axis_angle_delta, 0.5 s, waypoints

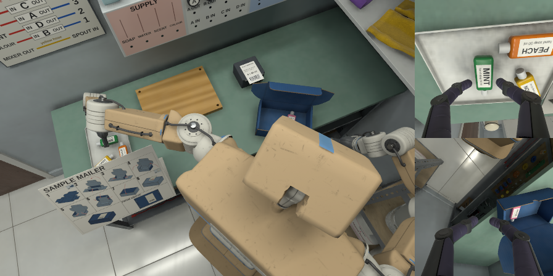R 448 -55 155, 20 29 -94, -36 91 20, 20, tips 0 -19 146, 0 18 146. L -153 736 44, -18 10 -98, -51 -86 0, 44, tips 0 31 146, 0 -30 146. Base. Camera -145 42 1173, 25 28 -93, 67 -74 -4

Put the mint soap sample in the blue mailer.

right position: 0.0 0.0 0.0; gripper: 2.0; thumb: 0.0 0.0 0.0; index: 0.0 0.0 0.0
left position: 0.0 0.0 -2.2; rotation: 0.80 -0.09 -0.60 0.4; gripper: 4.4; thumb: 0.0 0.0 0.0; index: 0.0 0.1 0.0
base: 0.0 0.0 0.0
